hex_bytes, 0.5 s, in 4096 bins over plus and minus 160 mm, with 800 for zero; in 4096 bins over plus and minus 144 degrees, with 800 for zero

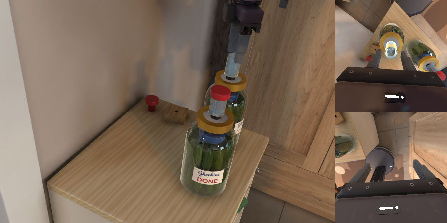R 372 274 997, 0 100 2, 52 -2 86, 110. L 191 344 756, 0 100 0, 11 0 -99, 50. Base. Camera 609, 5 57 82, 100 -8 0

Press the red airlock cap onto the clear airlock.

8038028018008008000004F95906AE7FE7FF6B86F3800800800
